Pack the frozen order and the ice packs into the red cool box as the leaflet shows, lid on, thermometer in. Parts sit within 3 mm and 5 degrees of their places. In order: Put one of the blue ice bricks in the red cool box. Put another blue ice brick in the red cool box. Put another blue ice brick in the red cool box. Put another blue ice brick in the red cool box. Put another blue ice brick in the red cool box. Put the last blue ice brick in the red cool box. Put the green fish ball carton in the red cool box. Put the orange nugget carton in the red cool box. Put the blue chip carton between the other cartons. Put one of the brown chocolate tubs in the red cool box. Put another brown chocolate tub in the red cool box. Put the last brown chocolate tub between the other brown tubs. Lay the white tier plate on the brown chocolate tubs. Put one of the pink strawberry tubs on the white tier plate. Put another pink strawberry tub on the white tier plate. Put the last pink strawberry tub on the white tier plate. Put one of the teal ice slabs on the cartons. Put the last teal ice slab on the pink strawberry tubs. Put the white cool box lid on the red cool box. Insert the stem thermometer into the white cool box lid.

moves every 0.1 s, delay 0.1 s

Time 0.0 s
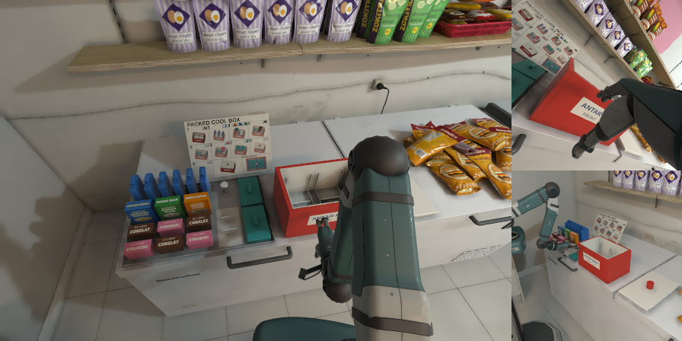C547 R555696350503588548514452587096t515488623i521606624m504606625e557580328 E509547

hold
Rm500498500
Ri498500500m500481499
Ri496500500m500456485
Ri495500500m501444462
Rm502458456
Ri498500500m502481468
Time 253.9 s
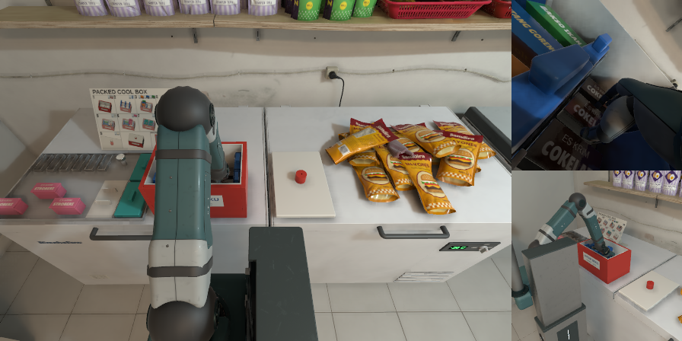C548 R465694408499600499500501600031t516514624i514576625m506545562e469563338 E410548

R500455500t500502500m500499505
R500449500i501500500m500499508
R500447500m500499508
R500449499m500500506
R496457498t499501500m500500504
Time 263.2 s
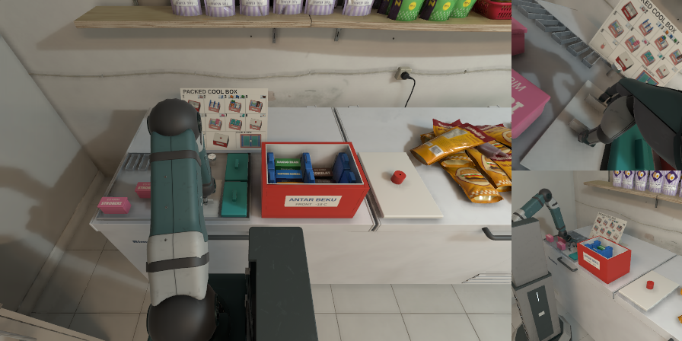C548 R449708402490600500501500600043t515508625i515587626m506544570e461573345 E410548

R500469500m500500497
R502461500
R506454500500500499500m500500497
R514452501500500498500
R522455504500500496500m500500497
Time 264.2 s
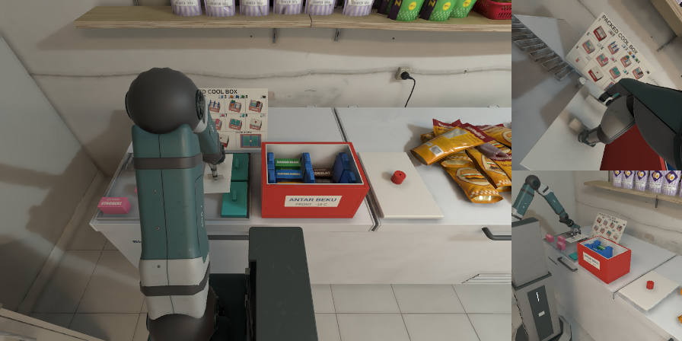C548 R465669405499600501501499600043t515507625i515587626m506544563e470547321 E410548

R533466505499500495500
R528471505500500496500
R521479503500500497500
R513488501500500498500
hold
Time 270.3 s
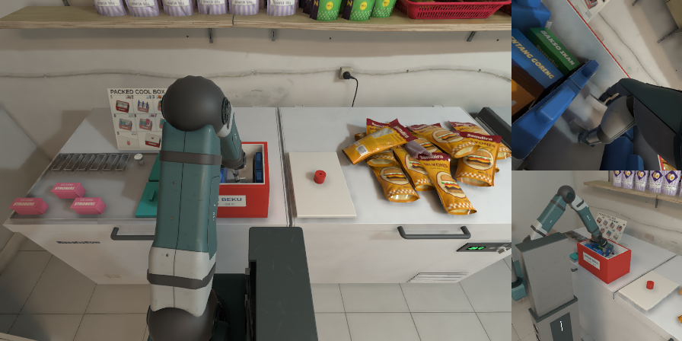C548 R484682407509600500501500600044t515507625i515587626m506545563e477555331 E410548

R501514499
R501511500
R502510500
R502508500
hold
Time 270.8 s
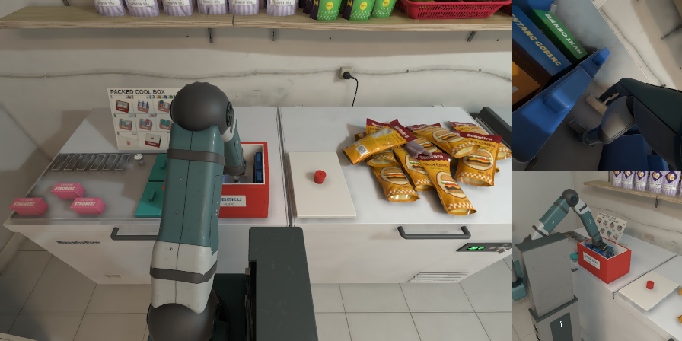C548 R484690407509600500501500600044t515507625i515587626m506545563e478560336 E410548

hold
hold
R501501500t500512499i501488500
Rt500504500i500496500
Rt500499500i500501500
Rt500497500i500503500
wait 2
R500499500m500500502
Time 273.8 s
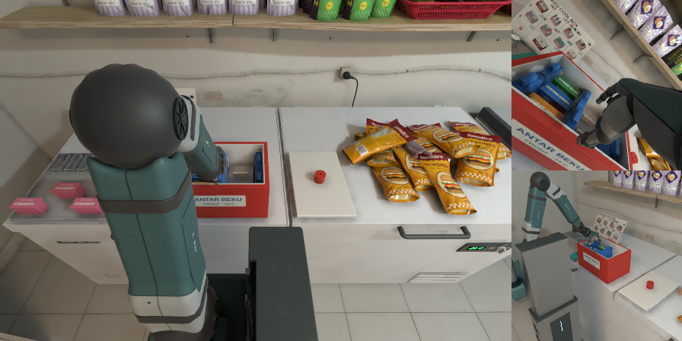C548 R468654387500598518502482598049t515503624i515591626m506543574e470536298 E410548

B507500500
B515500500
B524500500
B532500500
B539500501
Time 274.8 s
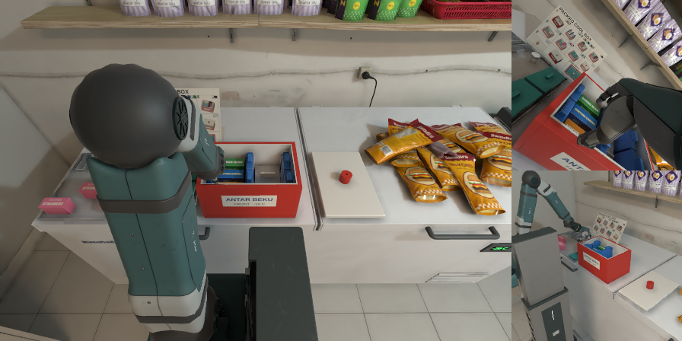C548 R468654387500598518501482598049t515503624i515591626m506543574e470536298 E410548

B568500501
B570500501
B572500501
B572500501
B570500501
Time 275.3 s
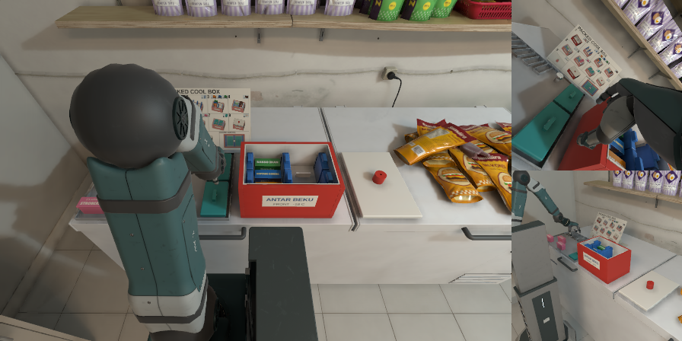C548 R468654387500598518501482598049t515503624i515591626m506543574e470536298 E410548

R500500500500500500500 B568500501
B565500501
B561500501
B556500500
B550500500
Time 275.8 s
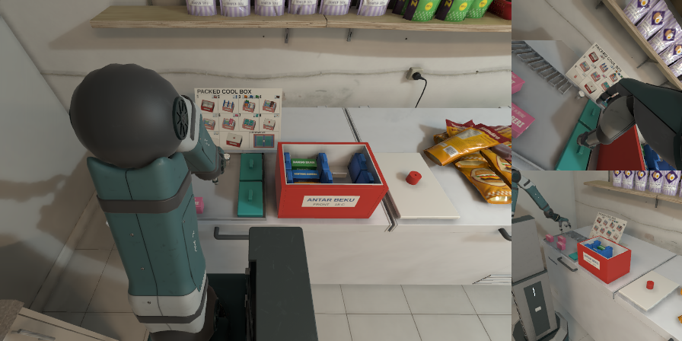C548 R468654387500598518501482598049t515503624i515591626m506543574e471536298 E410548

B544500501
B537500501
B530500500
B522500500
B514500500
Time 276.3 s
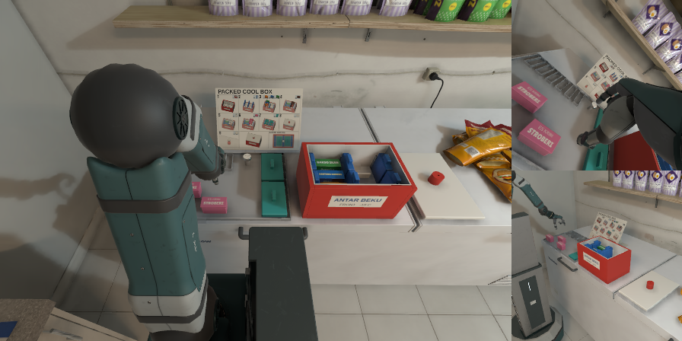C548 R468654387500598518501482598049t515503624i515591626m506543574e471536298 E410548

hold
hold
hold
R499508500t500504500i500496500 B500500500
R496519500
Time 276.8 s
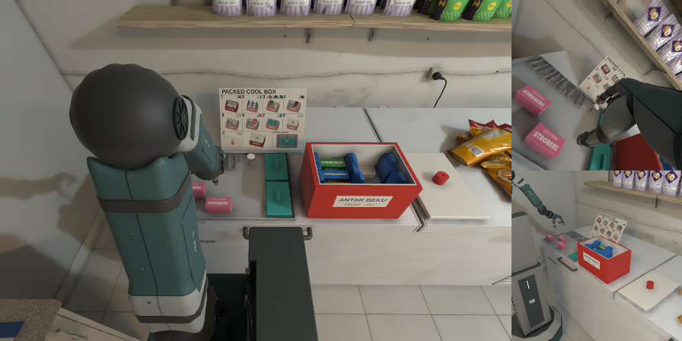C548 R468654387500598518501482598049t515503624i515591626m506543574e470536298 E410548

R495532501500500501500t500504500i500496500
R494541501
R493547500500500501500t500507500i500493500m500500498
R493549500500500501500t500502500i500498500m499500500
R494548500500500501500t500508500i500492500m500500498
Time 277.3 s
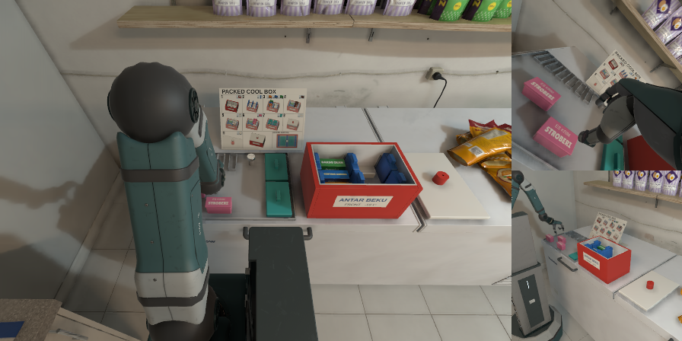C548 R465671388498598518501482598041t515509624i515585626m506544574e470543316 E410548

R496544500t500498500i500502500m500500501
R498533500
R499522500
R499510500
R499503499500500500500
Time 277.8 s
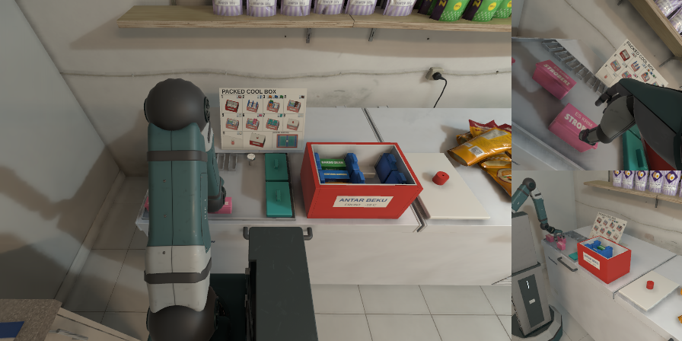C548 R464692388497598517501483598039t515510625i515584626m506543574e469558334 E410548

hold
R500500500
R500501500
R500506500
R500512500
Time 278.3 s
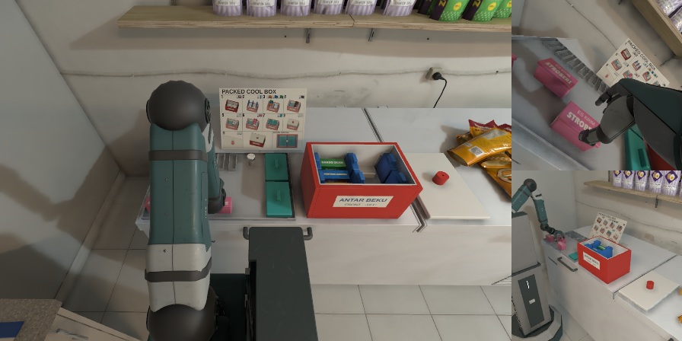C548 R463693388497598517501483598040t515509625i515584626m506543574e469559335 E410548

R500517500
R500519500
R500517500
R500514500
R500508500
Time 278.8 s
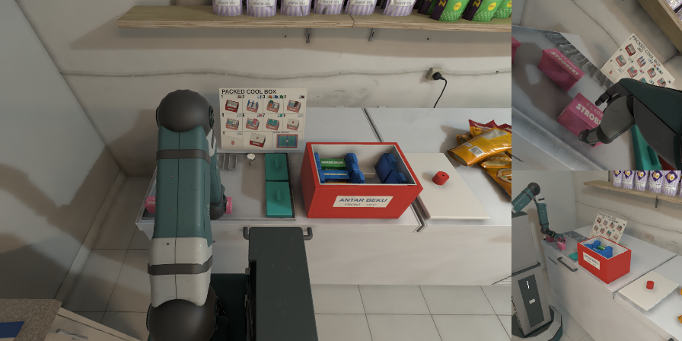C548 R463702388497598517501483598040t515509625i515584626m506543574e469567341 E410548

R500503499
hold
hold
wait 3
Rt500512500i500489500
hold
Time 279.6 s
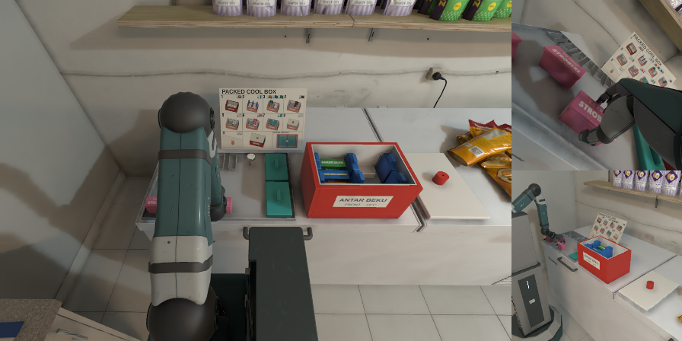C548 R463703387497598517501483598040t515509625i515584626m506543574e468569343 E410548

Rt500511500i500489500
Rt500498500i500499500
Rt501505499i501492499m500500499
Rt501514497i502484496m500500497
Rt501521496i502479495
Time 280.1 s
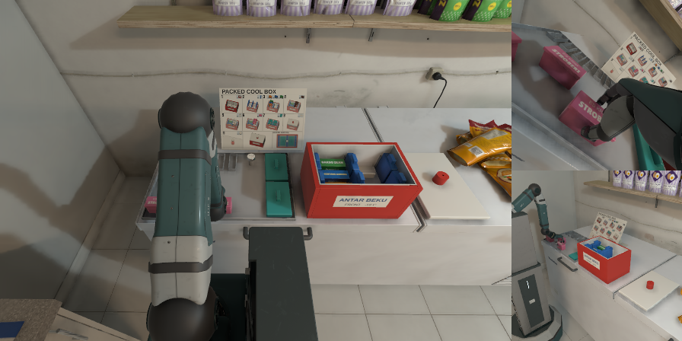C548 R463703387497598517501483598027t515517625i515575626m506543574e468569343 E410548

Rm500500497
R500496500t502523495i502480495m500500497
R500489500m500500497
R500480500m500500497
R500471500m500500497
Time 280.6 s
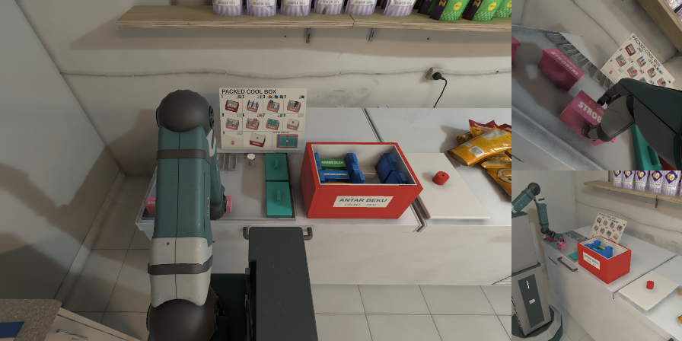C548 R463700387497598517501483598025t515518624i515572625m506544569e469567341 E410548

R500462502
R499455505m500500497
R499453511
R499456521
R498459530t501522495m500501498
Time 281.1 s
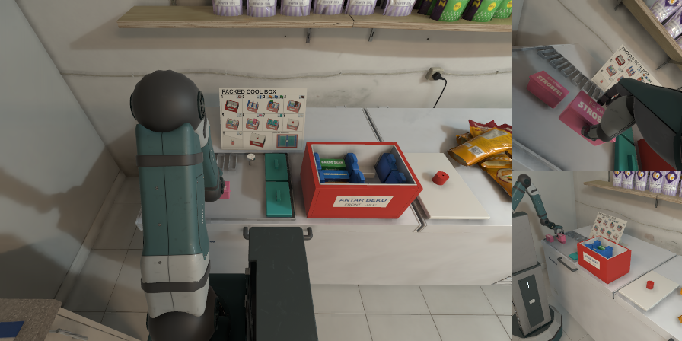C548 R463678391497598518501482598025t515518624i515572625m506544565e469550326 E410548

R498462534
R498464536
R498464536
R497466535501499500500
R498467533
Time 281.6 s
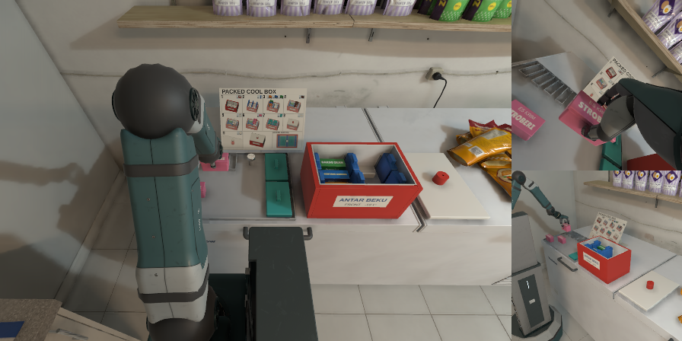C548 R462659410497598517501483599026t515518624i515572625m506545563e469544317 E410548

R499473527
R499480520
R499489511
R500495504
hold
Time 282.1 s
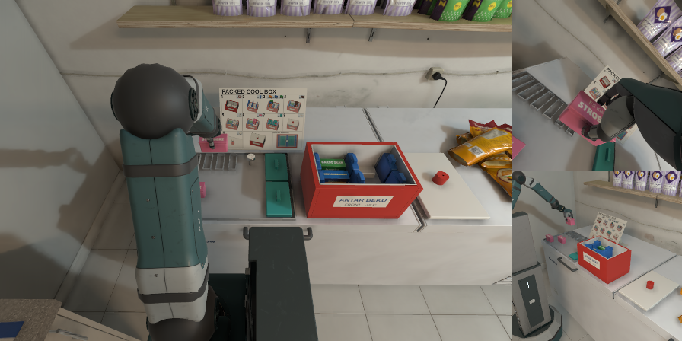C548 R461648421497598518500482598026t515518624i515572625m506545563e469544316 E410548

hold
hold
B499500500
R500500500500500500500 B494500500
B486500500
B478500500
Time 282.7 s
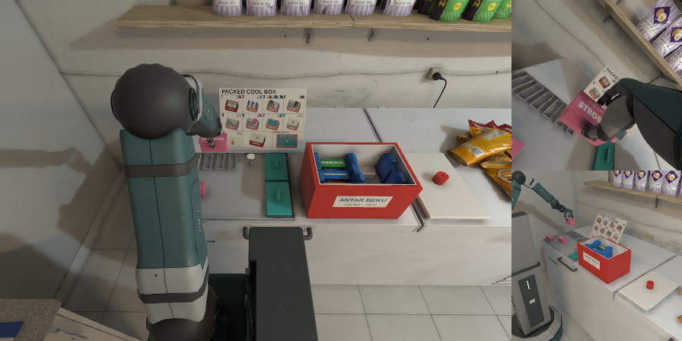C548 R462648421497598518500482598026t515518624i515572625m506545563e470544316 E410548

B471500500
B464500499
B458500499
B452500499
B447500499
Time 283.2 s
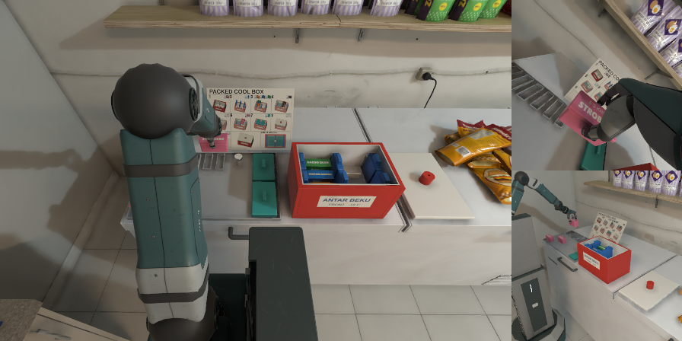C548 R462648421497598518500482598026t515518624i515572625m506545563e469544316 E410548

B442500499
B437500500
B434500500
B431500499
B429500499
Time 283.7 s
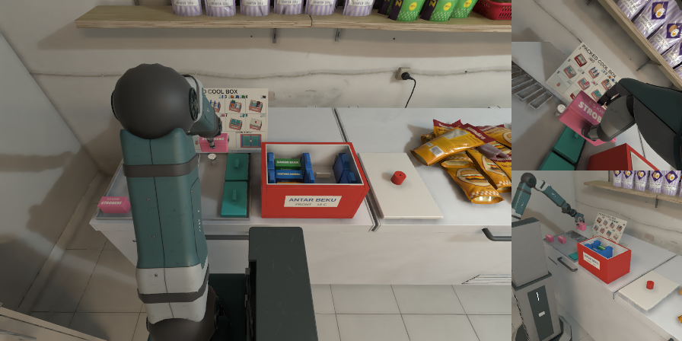C548 R462648421497598518500482598026t515518624i515572625m506545563e469544316 E410548

B427500499
B427500499
B427500499
B429500499
B431500499
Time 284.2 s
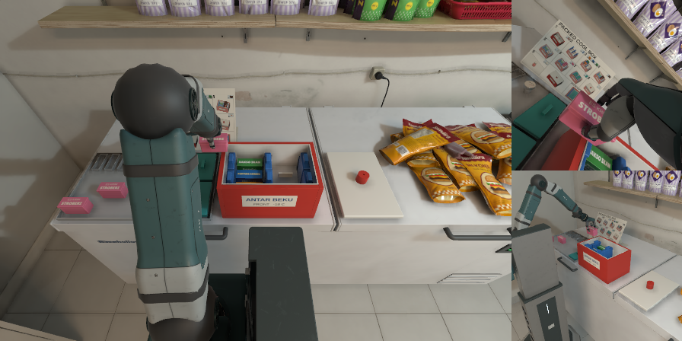C548 R461648421497598518500482598026t515518624i515572625m506545563e469544316 E410548

B433500500
B437500500
B441500499
B445500499
B451500500
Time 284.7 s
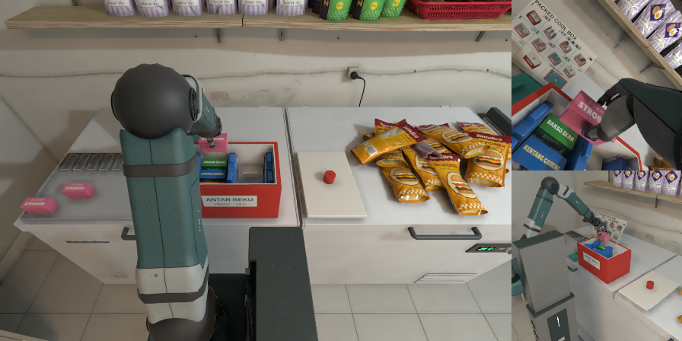C548 R461648421497598518500482598026t515518624i515572625m506545563e468544316 E410548

B457500500
B463500499
B469500499
B477500500
B484500500
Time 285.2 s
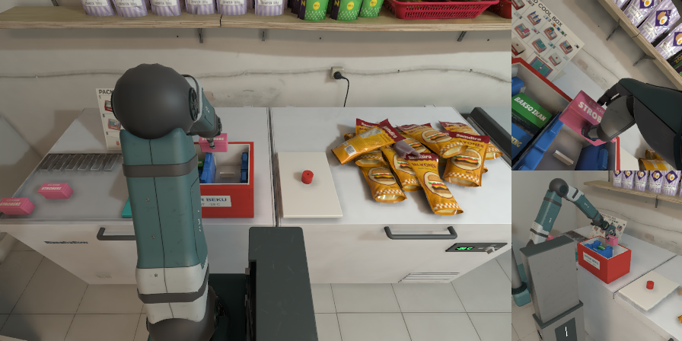C548 R461648421497598518500482598026t515518624i515572625m506545563e468544316 E410548

B492500500
hold
hold
R503504500499500499500t503522495i502481496
R508508500498500499500
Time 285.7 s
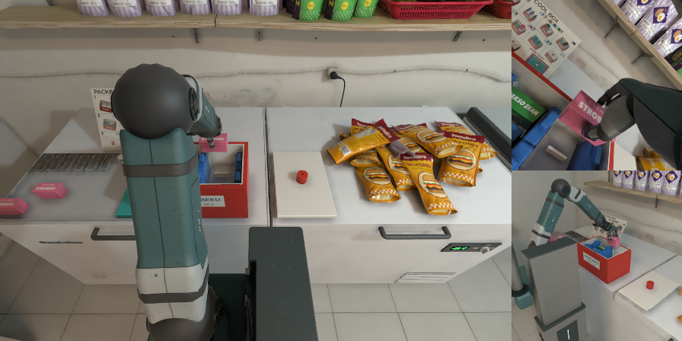C548 R462648421497598518500482598026t515518624i515572625m506545563e469544316 E410548

R508512500
R505515499500500499500
R503515499
R502512499501500500500
hold
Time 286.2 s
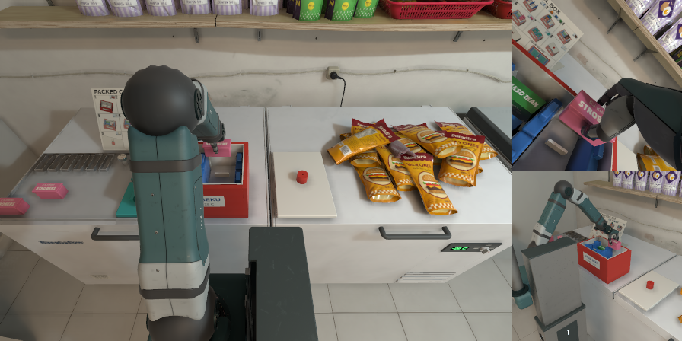C548 R464655420499599516500484599026t516518624i515573625m506545563e470546320 E410548

hold
R500499500
Rt500522495
hold
hold
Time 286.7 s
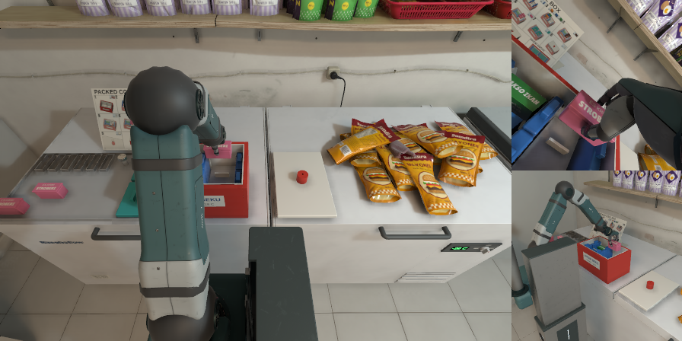C548 R465657420499599517500483599026t516518624i515573625m506545563e470547321 E410548

hold
R501499500
hold
hold
hold
R501507498502500500500
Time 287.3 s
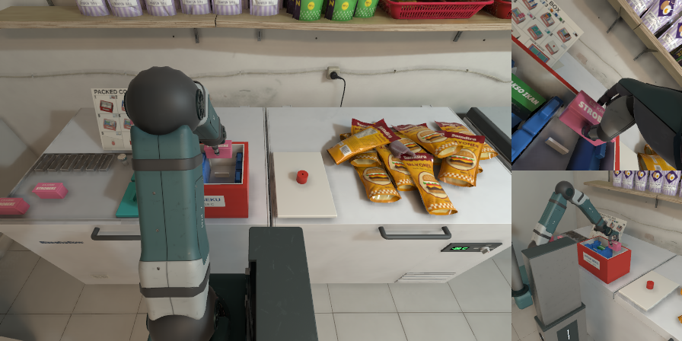C548 R465657420499599517500483599026t515518624i515573625m506545563e470547321 E410548

R501514498504501501500
R501518497505501501500
R501520498506500500500
R501522500506500500500
R500525502
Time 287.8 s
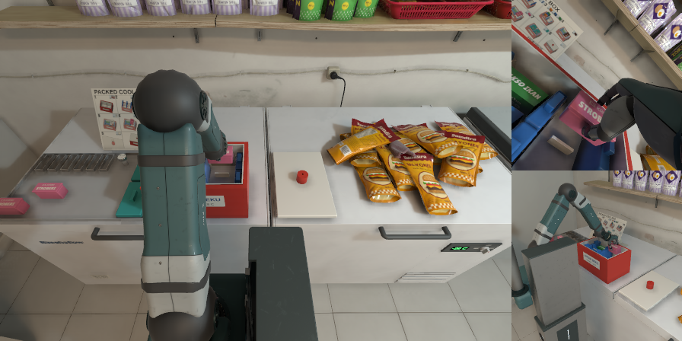C548 R465665420499597525501475597026t515518624i515573625m506545563e470550325 E410548

R500525504
R500524504
R500520502
R500515500
R500513500
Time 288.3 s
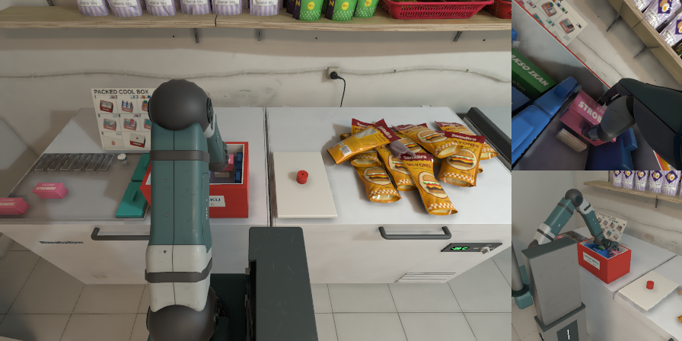C548 R465677422498596527501473596026t515518624i515573625m506545563e470558334 E410548

R500513500
R500512500501500500500
R501510499
R501505500
hold
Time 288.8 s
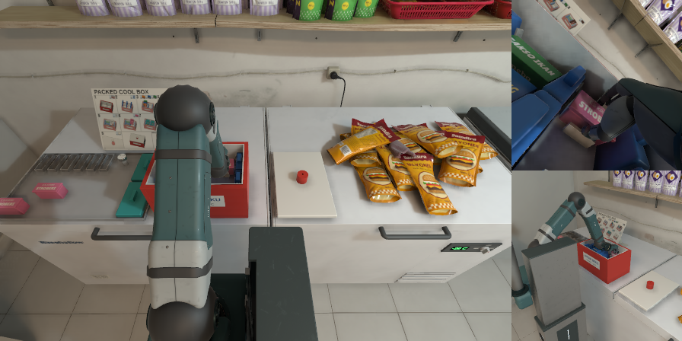C548 R465683422498596528501472596025t515519624i515573625m506545563e470563338 E410548

hold
R500502500t500511498i501490498
Rt501500500i500499500
R500502499t500498500i500502500
Rt500496500i500503500
Rt500492500i500506500m500499503
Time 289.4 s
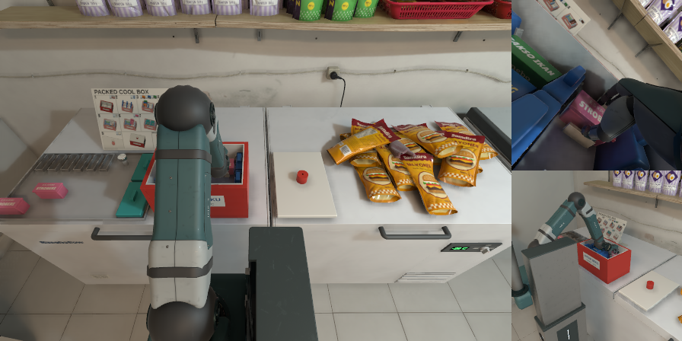C548 R465683422498596528501472596027t515518624i515576626m506545563e470563338 E410548

Rt500491500i500506500m500500506
Rt500491501i500506500m500500506
Rt500497500i501505499m500500506
Rt500501500m500499505
Rt500503500i501505500m500499504
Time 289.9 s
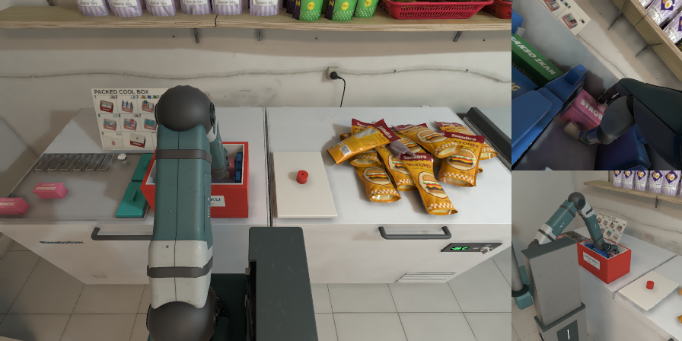C548 R465684422498596528501472596038t515509625i515580625m506544570e470563339 E410548

R500496502
R499490502
R499481501i500505500m500500501
R500472500
R500463499i499505500
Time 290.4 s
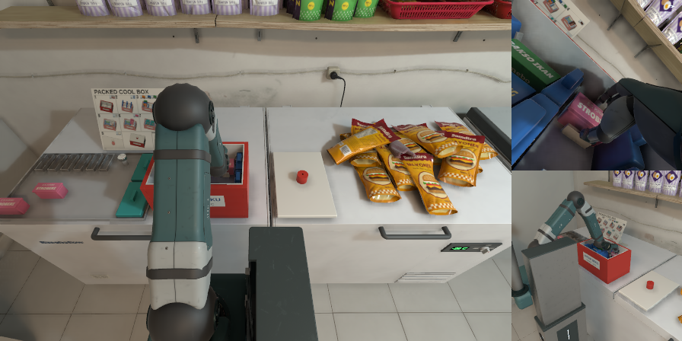C548 R465680421498596528501472596035t515512624i516581626m506543574e470561336 E410548

R500455497
R500455496498500500500
R501462495497500500500i500499500
R502474493493500500500i500497500
R502485491489500500500i500496500
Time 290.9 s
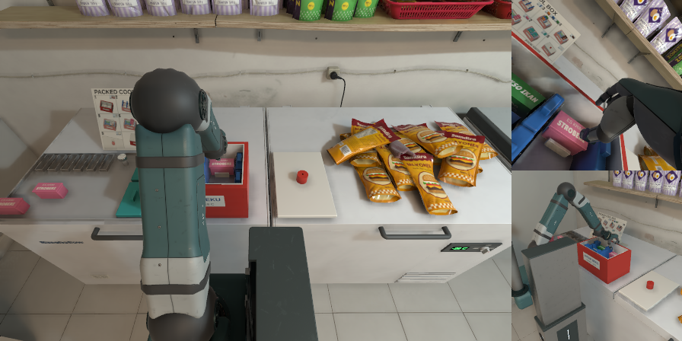C548 R466659420498597526501474597037t515512625i515585626m506543574e470548322 E410548

R503492489486500499500
R504495488485500499500
R504497488484500499500
R503497489484500500500
R503497489486500500500
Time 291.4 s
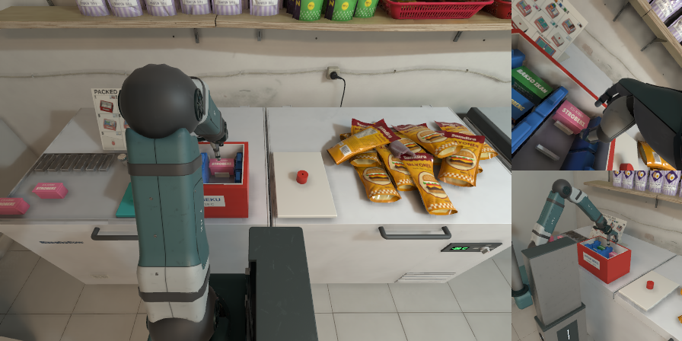C548 R467655413499600501501499600035t515512625i515581626m506543574e470544317 E410548

R503497491488500500500
R502498494492500500500
R501499497496500500500
hold
R500500500
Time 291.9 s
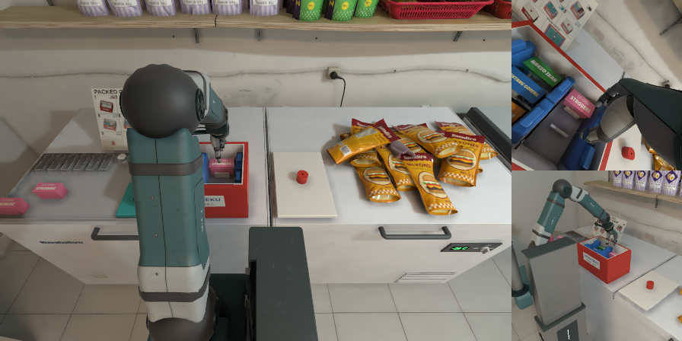C548 R468654408500599483502517599035t515512625i515581626m506543574e471544317 E410548

hold
B501500500
B505500500
R500500500 B512500500
B519500500
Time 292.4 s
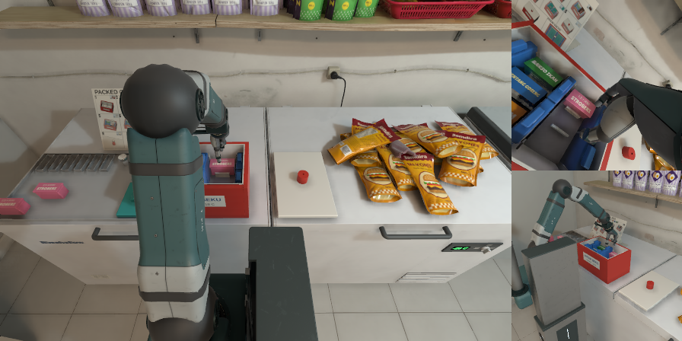C548 R468654408499599483502517599035t515512625i515581626m506543574e471544317 E410548

B525500500
B530500500
B536500500
B542500500
B548500501
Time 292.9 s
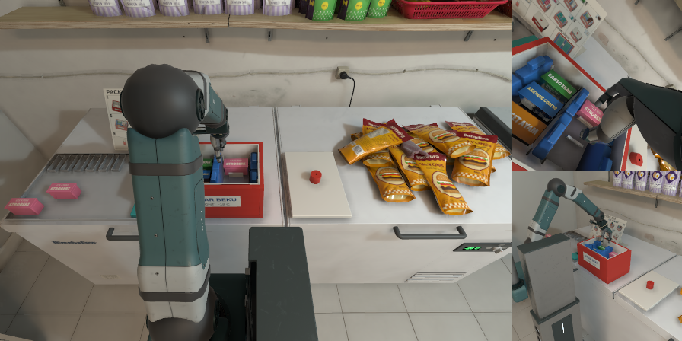C548 R468654408499599483502517599035t515512625i515581626m506543574e473544317 E410548

B552500501
B556500500
B561500500
B564500501
B567500501
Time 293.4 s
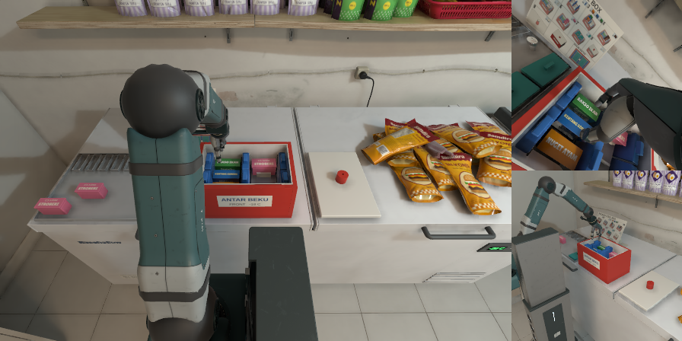C548 R468654408499599483502517599035t515512625i515581626m506543574e474544317 E410548

B569500500
B571500500
B573500501
B574500501
B574500501
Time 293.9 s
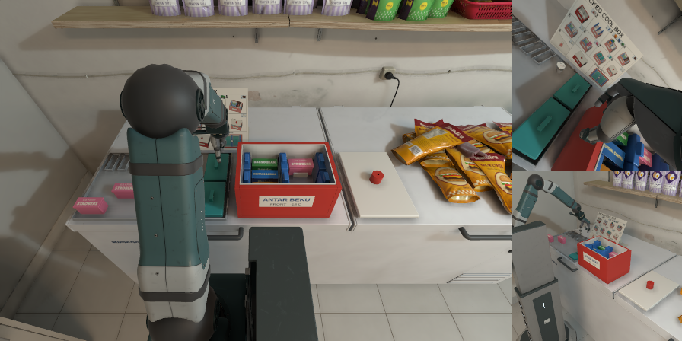C548 R468654408500599483502517599035t515512625i515581626m506543574e475544317 E410548

B574500500
B573500500
B571500501
B569500501
B567500501
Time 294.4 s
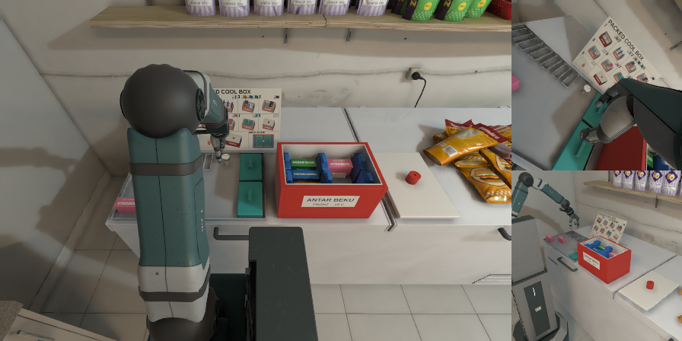C548 R469654408500599483502517599035t515512625i515581626m506543574e475545317 E410548

B564500500
B560500500
B556500500
B552500501
B547500501
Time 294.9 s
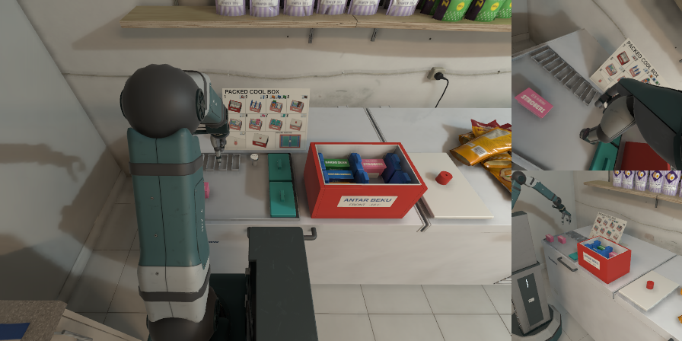C548 R469654408500599483502517599035t515512625i515581626m506543574e474545317 E410548

B541500500
B536500500
B530500500
B524500500
B518500500
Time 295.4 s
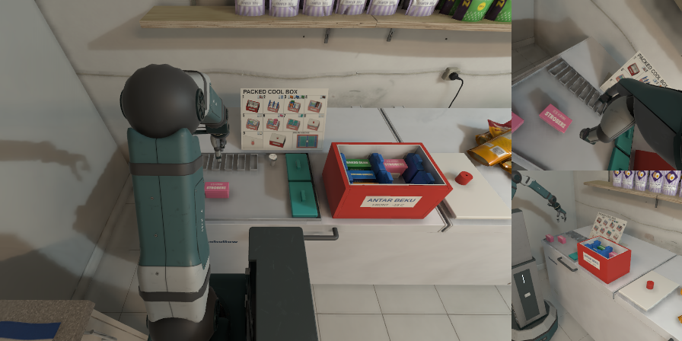C548 R469654408500599483502517599035t515512625i515581626m506543574e473545317 E410548

B512500500
B506500500
hold
hold
hold
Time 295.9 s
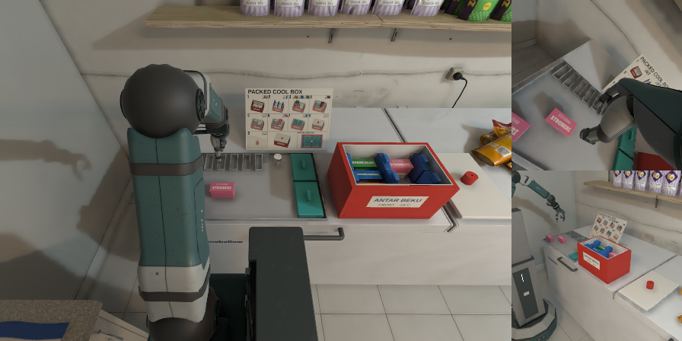C548 R469654408500599483502517599035t515512625i515581626m506543574e471544317 E410548

hold
R499508500t500496500i500503500
R498518500
R497531499t500497500i500503500
R495541499
